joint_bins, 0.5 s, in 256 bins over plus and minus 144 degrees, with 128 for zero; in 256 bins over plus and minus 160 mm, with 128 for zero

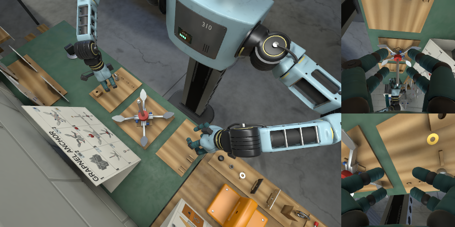R joints 59 77 -80 118 -95 66 -29, 383 -267 100, 0 24 -97, -38 -90 -22, 37, tips 19 -26 111, 19 27 112, -19 27 111, -19 -26 111. L joints 63 85 -64 129 -73 71 44, 369 217 238, 3 -46 -89, 100 7 0, 30, tips 18 23 131, 19 -23 131, -19 -24 131, -19 23 131. Torso joints 760. Base. Camera 561 230 843, -31 -22 -92, -63 77 3

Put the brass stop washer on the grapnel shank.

127 126 121 122 118 125 111 65 128 131 127 128 123 126 128 123 126 128 133 126 128 128 128 128 128 128 128 68 128 128 128 128 128 128 128 128 128 128 128 128 129 128 128 128
